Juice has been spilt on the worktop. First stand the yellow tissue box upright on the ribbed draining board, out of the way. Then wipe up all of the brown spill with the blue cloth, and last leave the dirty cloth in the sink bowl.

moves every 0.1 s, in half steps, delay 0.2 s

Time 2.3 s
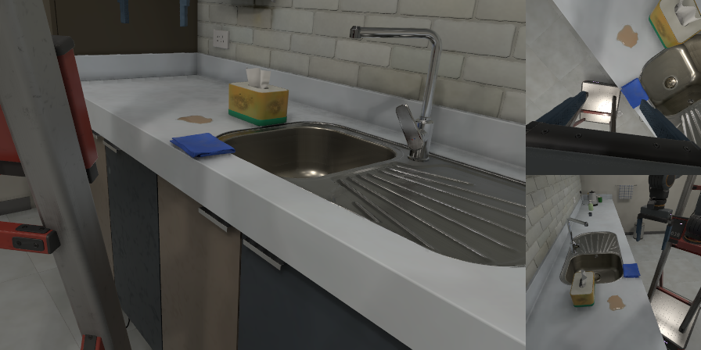C520 R440518532500600500599500485128e398411443

hold
R512506508502496501500
R533514523506490502500
R556524541511484504500
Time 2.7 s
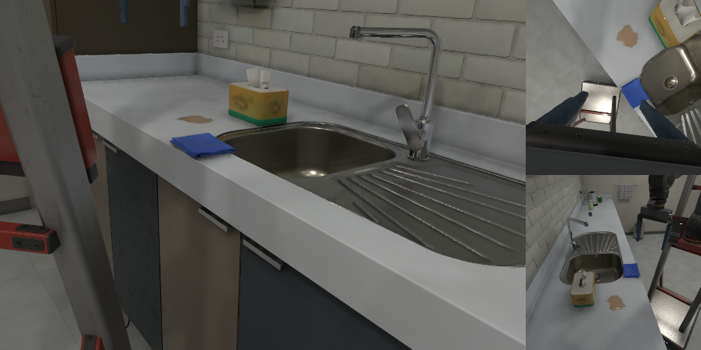C520 R442519533499600501599501487128e399411443

R574532553516480503500
R584536560518476503500
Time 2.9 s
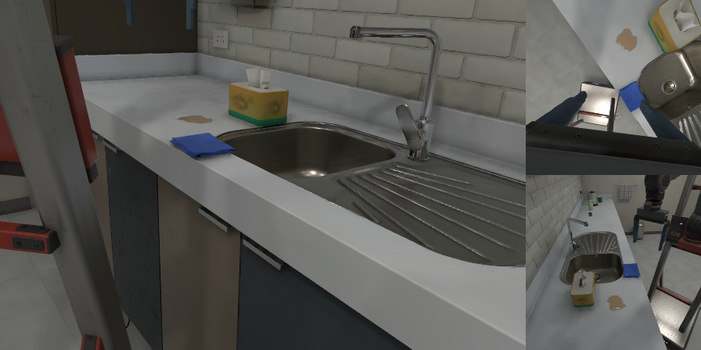C520 R447521537498600504600502492128e402412448

R588538561520474504500
R588538561520474502500
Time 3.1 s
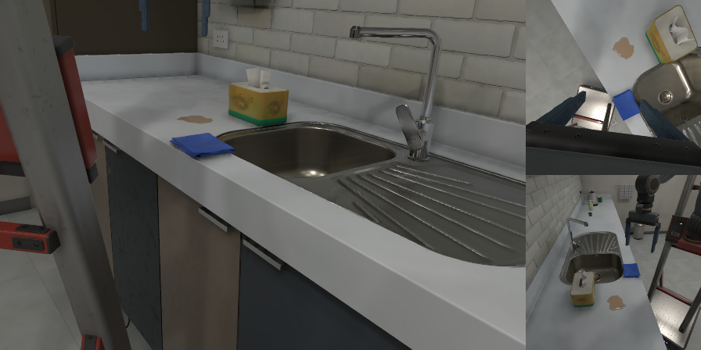C520 R458526545495599511600505503128e407413454

R588536561520474502500
R587536563520474502500
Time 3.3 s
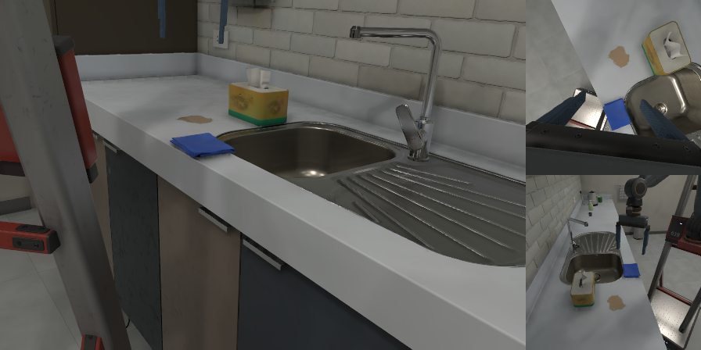C520 R467530551492598518599505513128e413416460

R588538561520476504500
R586536561520476502500
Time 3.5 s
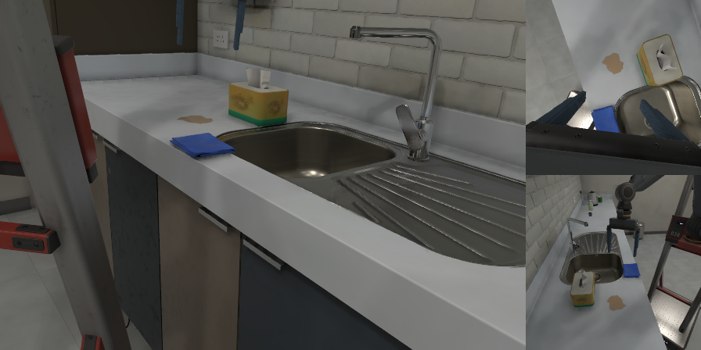C520 R474533556489597522598506521128e421420466

R588536561520474502500
R585536562520474502500
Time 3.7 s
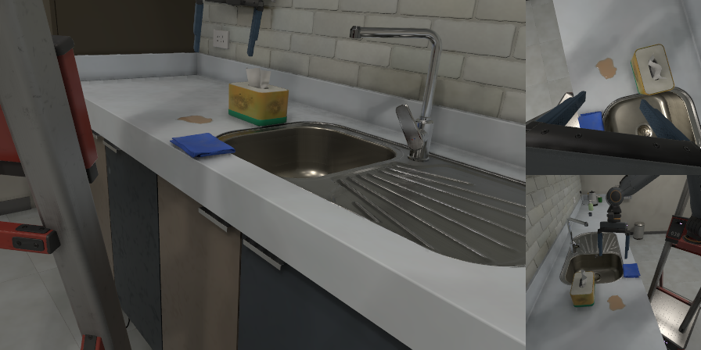C520 R483537562486595527595506530128e429425472

R585538562520474504500
R580534559520476504500
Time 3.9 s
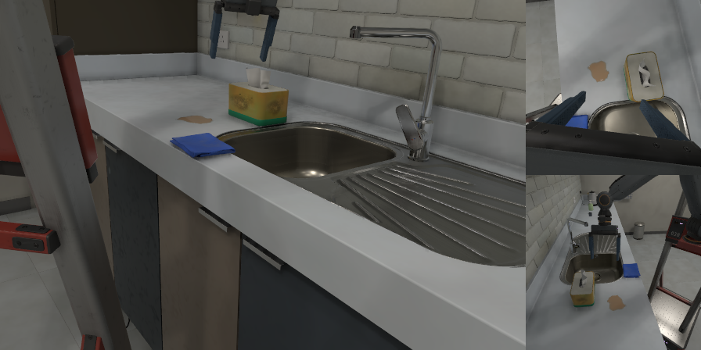C520 R492541569481593532592505540128e438431477

R579532556518478503500
R563526545514482502500
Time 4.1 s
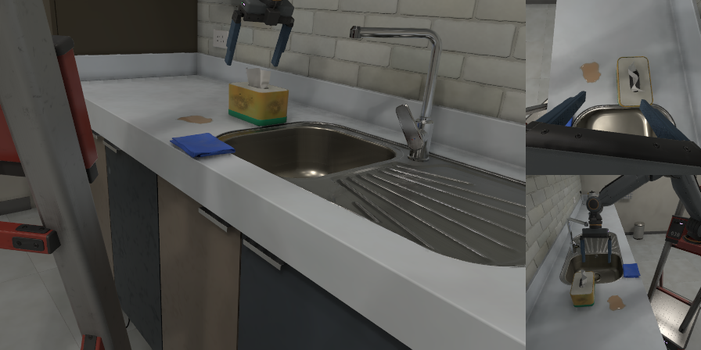C520 R503546577475589537586503550128e447440482

R544520533512488502500
R522508517508494500500
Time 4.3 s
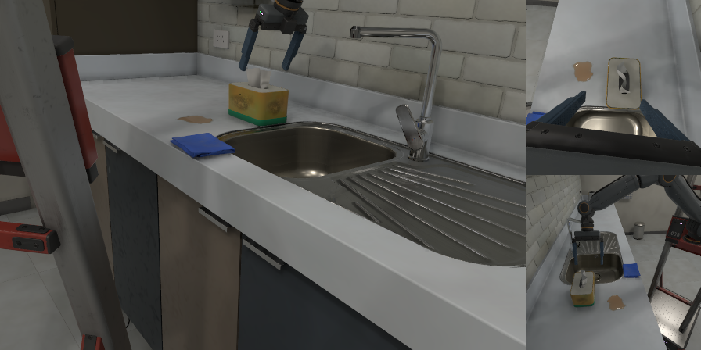C520 R508548580472588539584502555128e454449487

R508502507
hold
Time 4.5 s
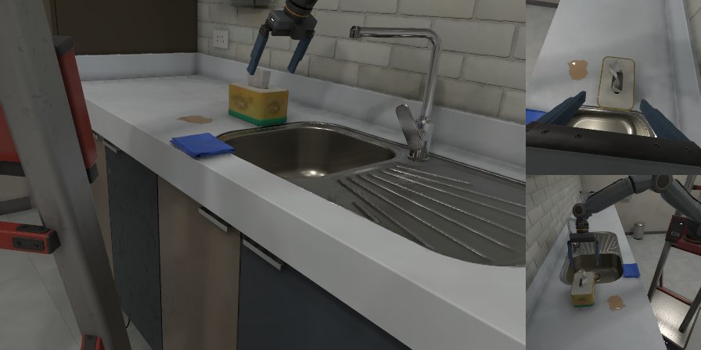C520 R511549582471587541582501557128e457453488

hold
R499504502
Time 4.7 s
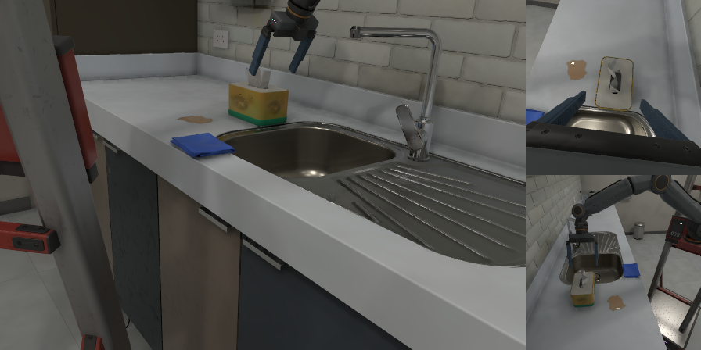C520 R511549582471586541582500557128e457453488

R498522512501498498500
R495542523501496498500
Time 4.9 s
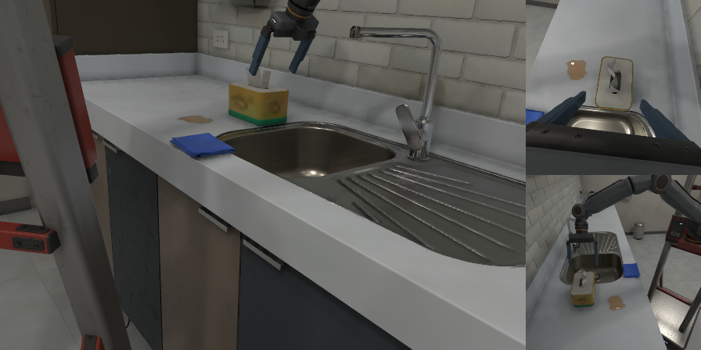C520 R511549583471586541582500557128e457453488

R491554529
R487556529500498500500
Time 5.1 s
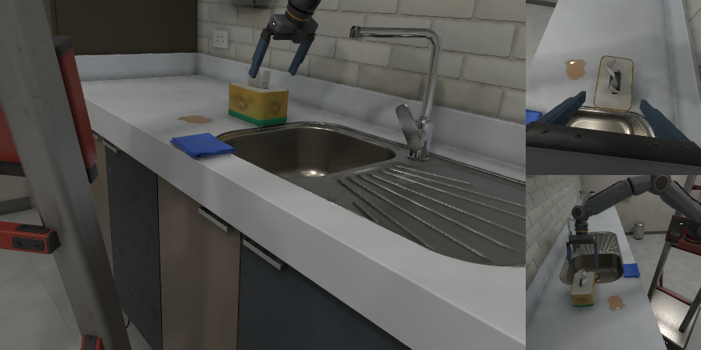C520 R511554585471587541581500558128e457455490

R485556527
R483554526
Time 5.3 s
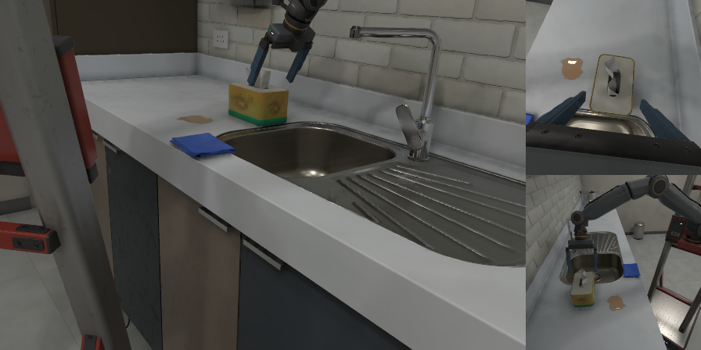C520 R510559588471587540581500559128e458459493

R482550524
R482548524
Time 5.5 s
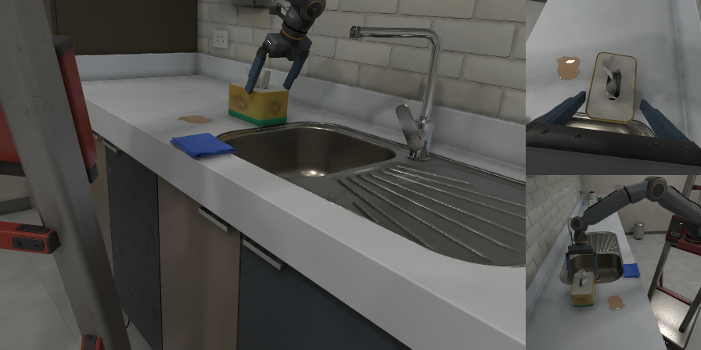C520 R508565591471587540581500559128e459462495

R485544520
R488536517500500500496
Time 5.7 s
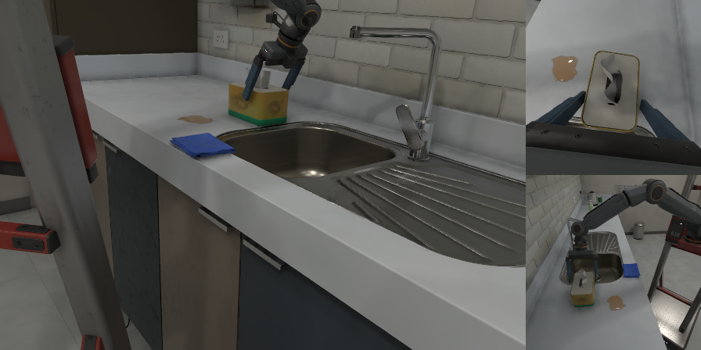C520 R506571593471587540581500559128e459465497

R493520510
R497508503
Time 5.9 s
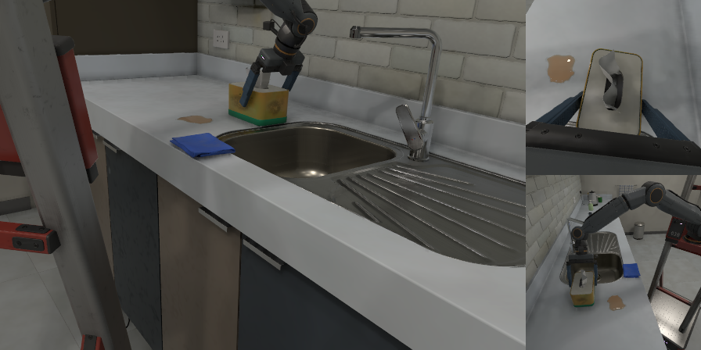C520 R505575595471587540581500559128e459467499

R499502502
R499502502500500500496
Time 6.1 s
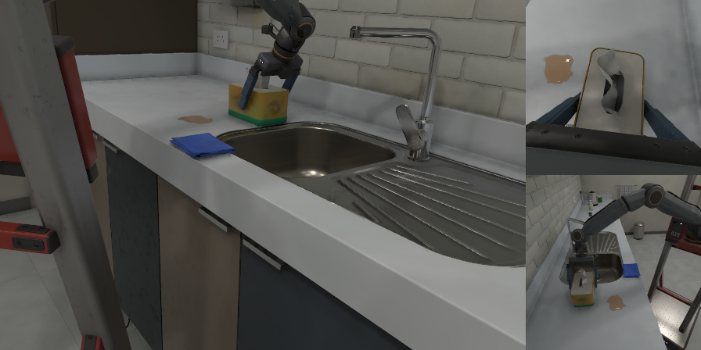C520 R504576596471587540581500559124e459468499

hold
R501500498501500498496
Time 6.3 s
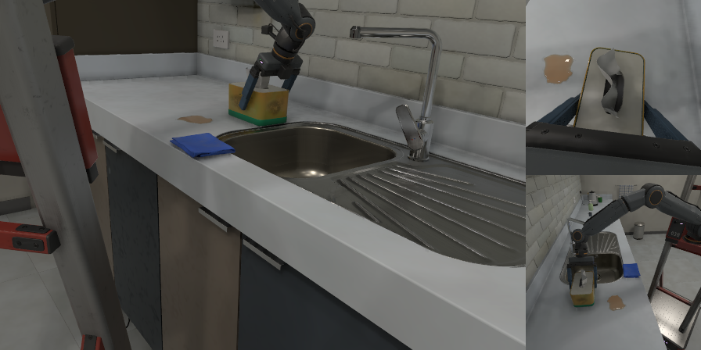C520 R504576596471587540581500559120e459468499

hold
R500498500500500500496
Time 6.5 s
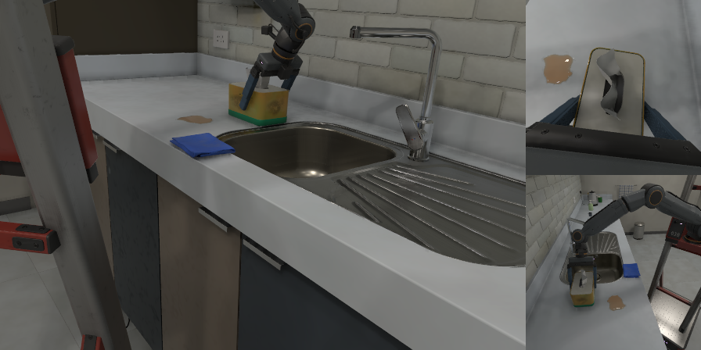C520 R504576596471587540581499559116e459468499

hold
R500500500500500500496
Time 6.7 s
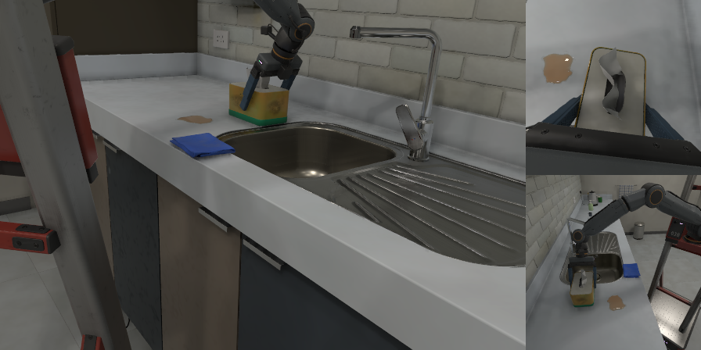C520 R504576596471587540581499559112e459467499

hold
R500500500500500500496
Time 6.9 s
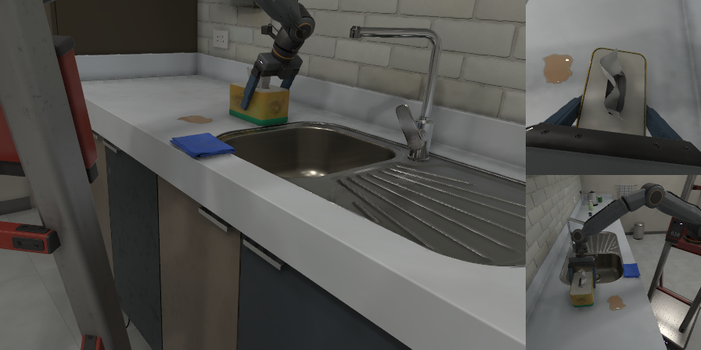C520 R504576596471587540581500559110e459468499

hold
hold
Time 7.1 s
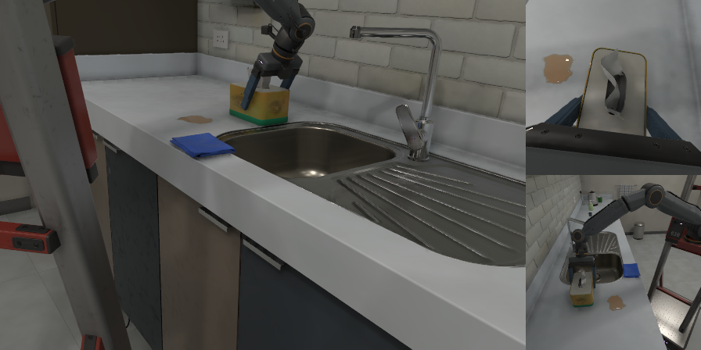C520 R504576596471587540581500559110e459468499

hold
hold
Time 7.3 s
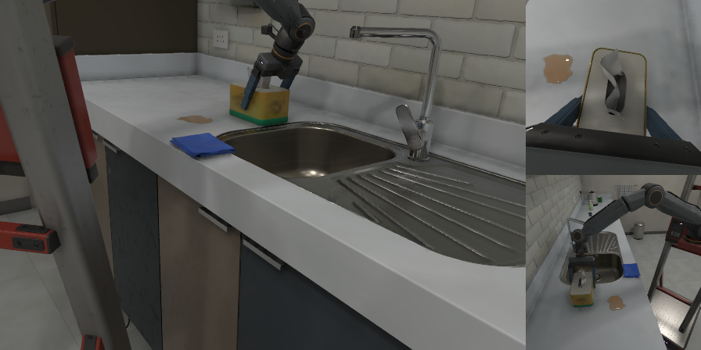C520 R504576596471587540581500559110e459468499

R492478493
R483452482500502500500
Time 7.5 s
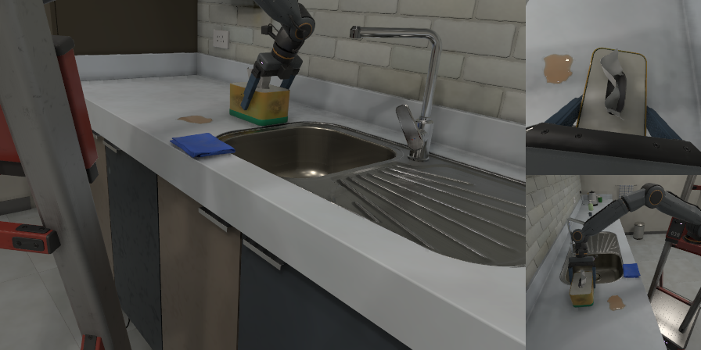C520 R504576596471587540581500559110e459468499

R476428463500506500500
R476426444499512502500
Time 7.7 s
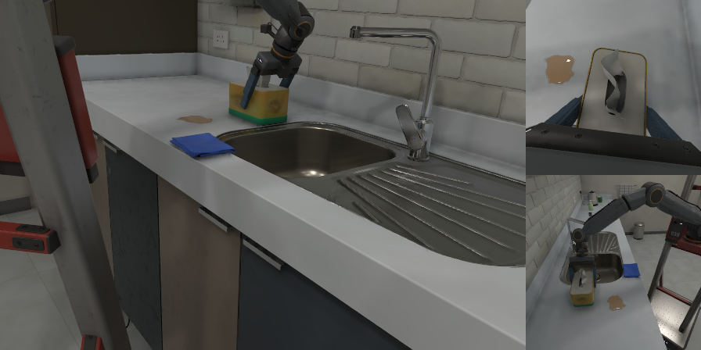C520 R502572594471587541581499559110e457463497

R485442420501520503506
R496468405502526501500
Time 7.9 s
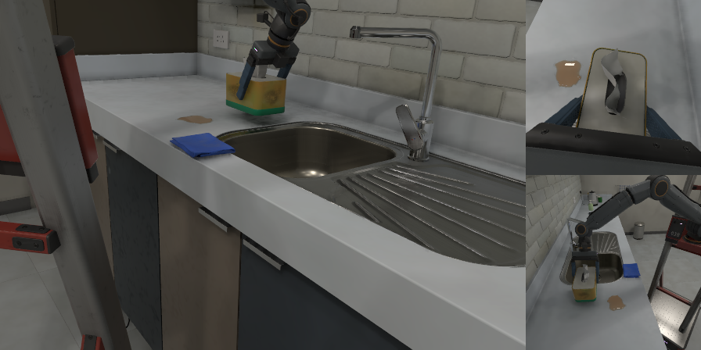C520 R500564588473587542583500555110e453453492

R506488395499530502500
R513496393497532501500
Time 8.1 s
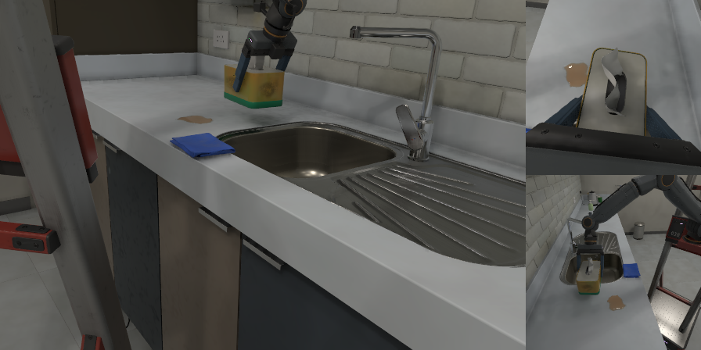C520 R500560576478586546590499544110e450444485

R521500393497532501500
R525498393500532500500
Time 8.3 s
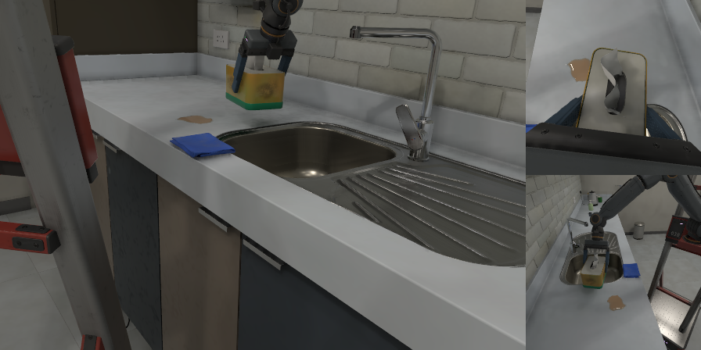C520 R501560567482586547594500535110e447437478

R533498395500534500500
R537500394500534500500
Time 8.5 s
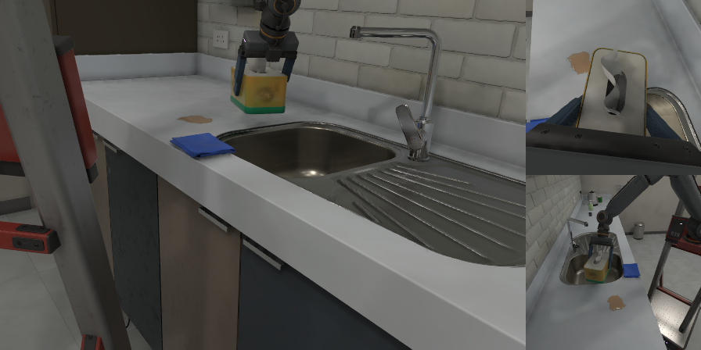C520 R503560556488586549597500524110e445433471

R543502398497532501500
R546500399497532501500
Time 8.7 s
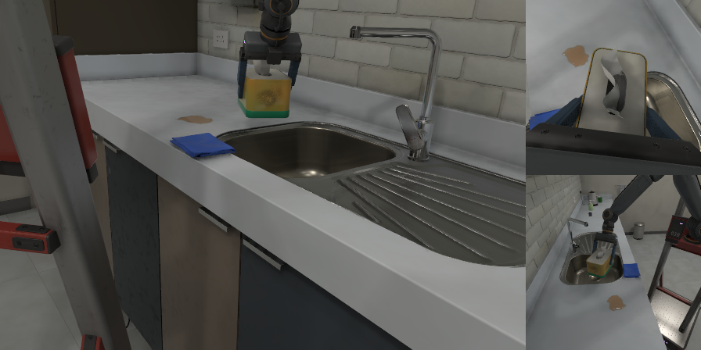C520 R507560544495586551599500511110e444429465

R554498402500532500500
R558498403500534500500
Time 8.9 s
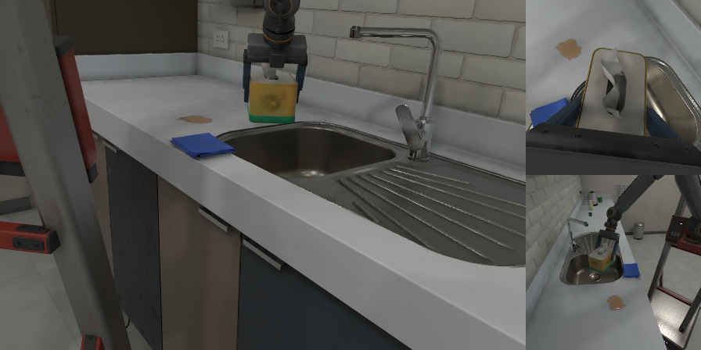C520 R512560534500586550600500499110e444427460

R563500407500532500500
R565500407498532499500
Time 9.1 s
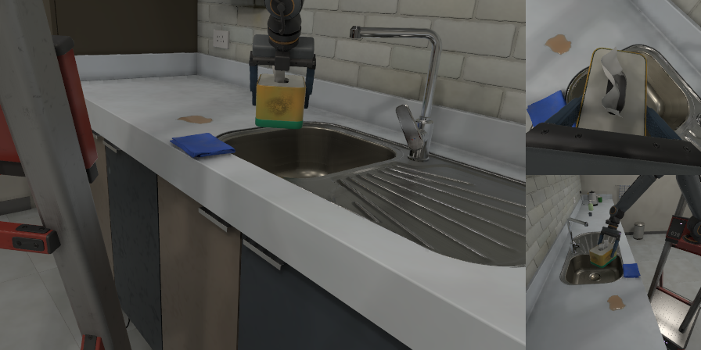C520 R518560523507586550599500487110e444426455

R571500409498532499500
R571500413500532500500
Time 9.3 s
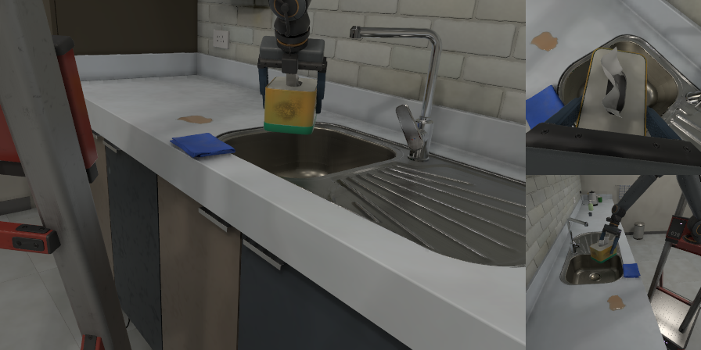C520 R525560513512586549597500475110e445426452

R577502415500530500500
R578500418500530500500
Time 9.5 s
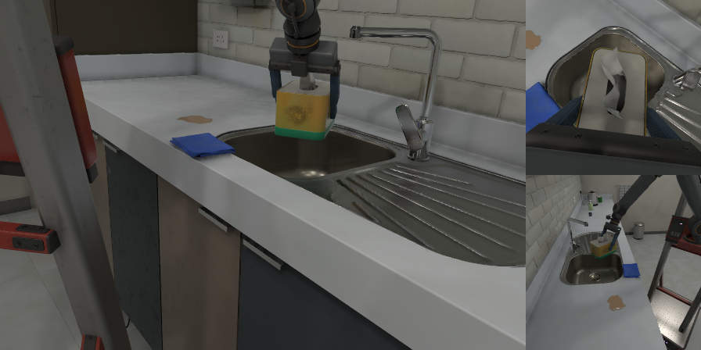C520 R534561502519586547592501461110e447426448

R582498419500530500500
R583498421499528497500
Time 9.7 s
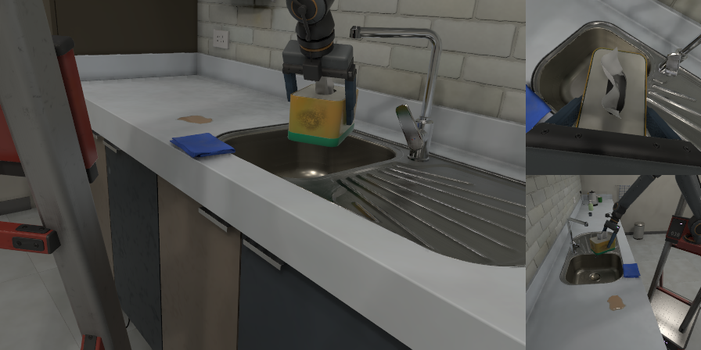C520 R541561495522587545589501454110e449427445

R587500425499528497500
R585500428500528500500
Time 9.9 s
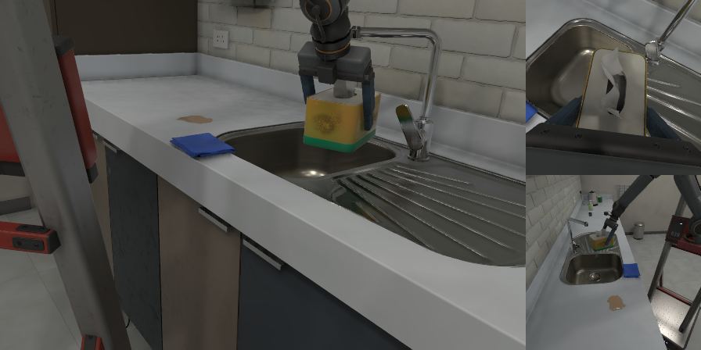C520 R550561486527587542583501445110e453429443

R589500430500528500500
R589502431501526498500
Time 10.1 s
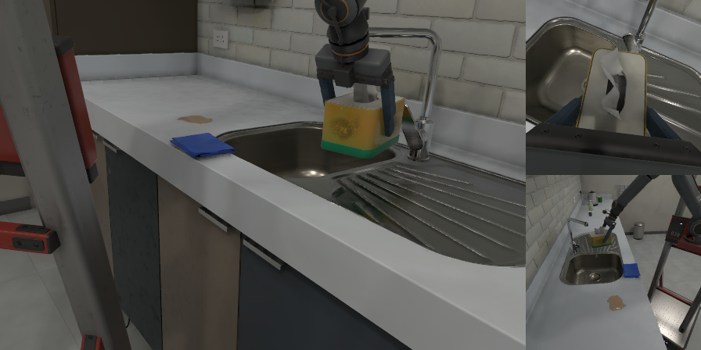C520 R561561477532587538576501435110e456431440

R587508435501526498500
R579522443499524497500
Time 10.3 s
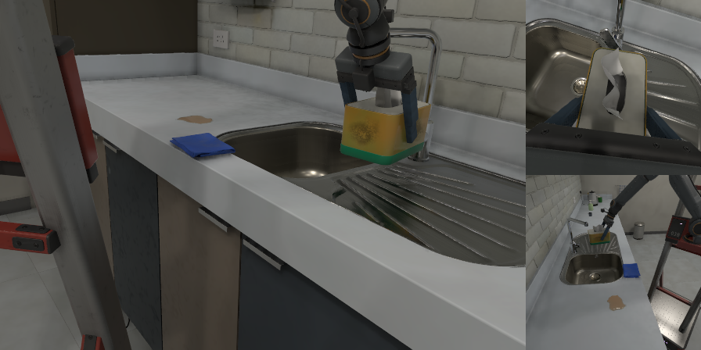C520 R568561471535587536571501429110e461435438

R560542456498518499500
R540558473501510498500
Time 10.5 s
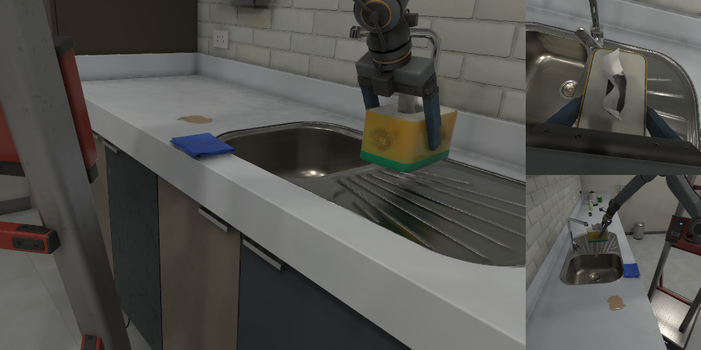C520 R579565464539587531563500422110e465439437

R521558486501506498500
R506550495
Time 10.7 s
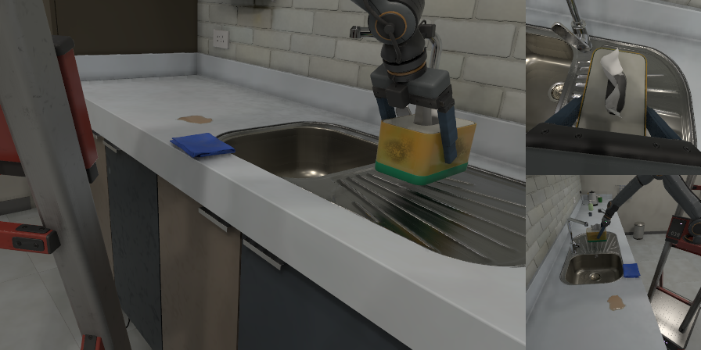C520 R582570462539587531561501421110e470443436

R500534500
R499520502
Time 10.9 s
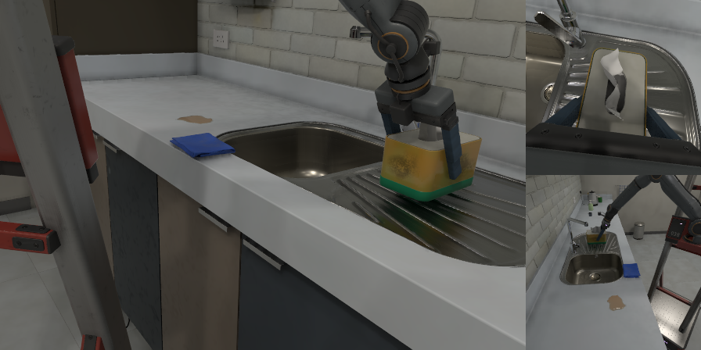C520 R583577461540587530560500420110e473446436

R498508499
hold
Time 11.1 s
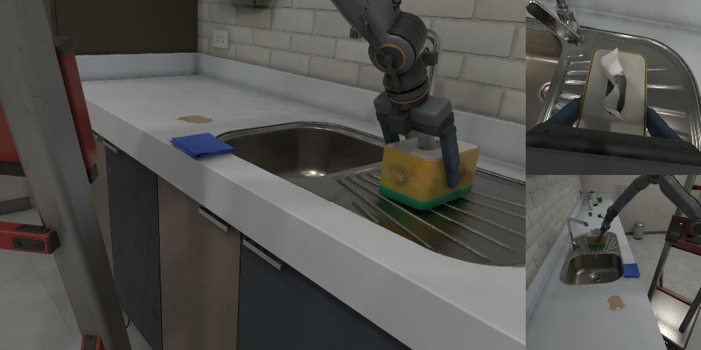C520 R583578461540587530560500420110e474448436

hold
R499502502
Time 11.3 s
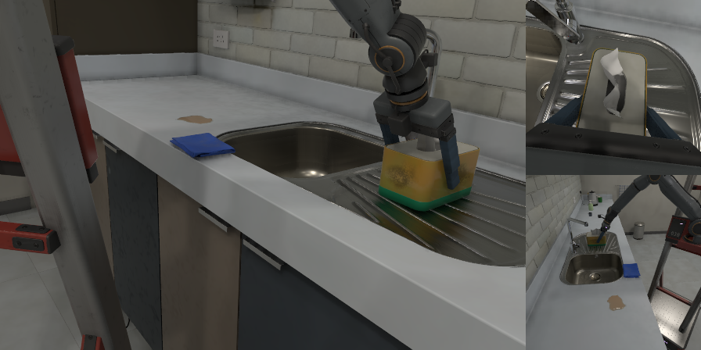C520 R583578461540587530560500420110e474448436

hold
R500498500500500500500
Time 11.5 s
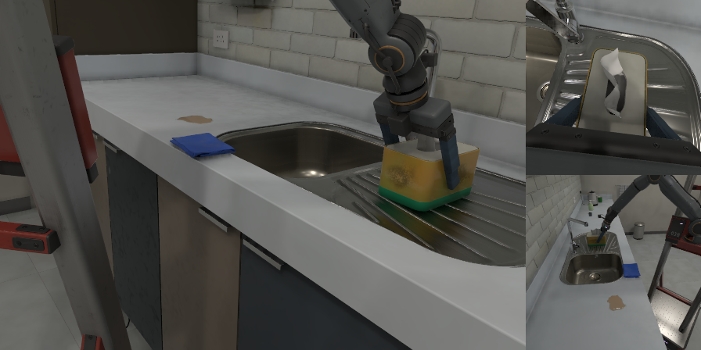C520 R583578461540587530560500420110e474448436

hold
hold
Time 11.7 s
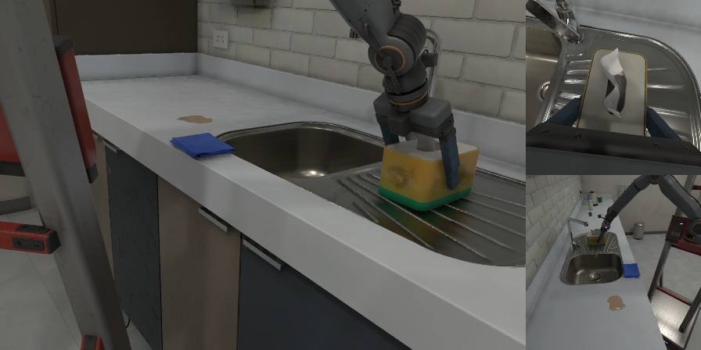C520 R583578461540587530560500420110e474448436

hold
R500498500500500500518
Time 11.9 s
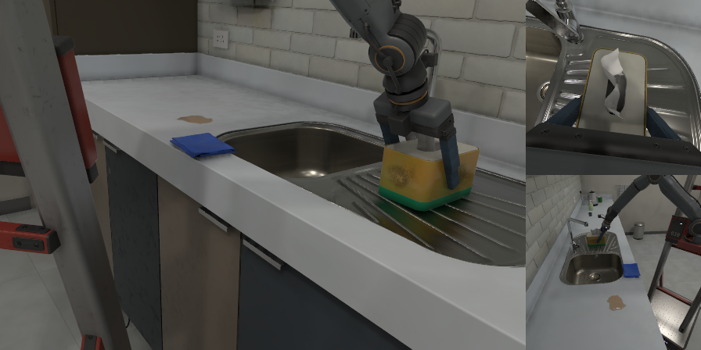C520 R583578461540587530560500420110e474448436

R500500500
hold
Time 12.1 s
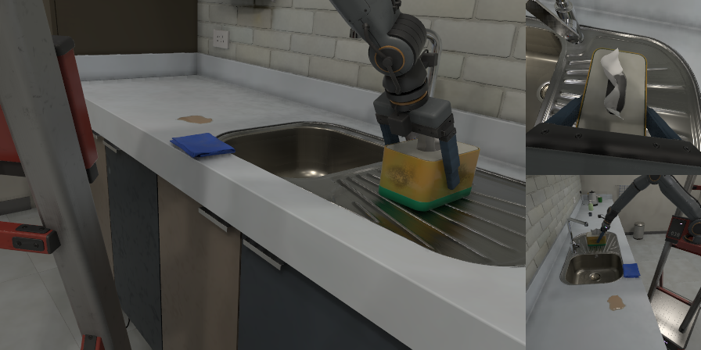C520 R583578461540587530560500420110e474448436

hold
hold
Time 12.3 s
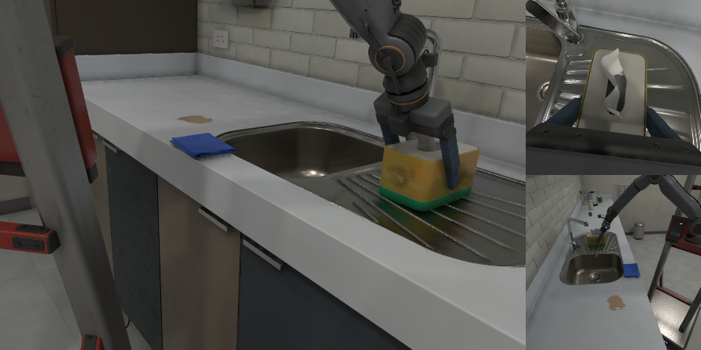C520 R583578461540587530560500420113e474448436

hold
hold
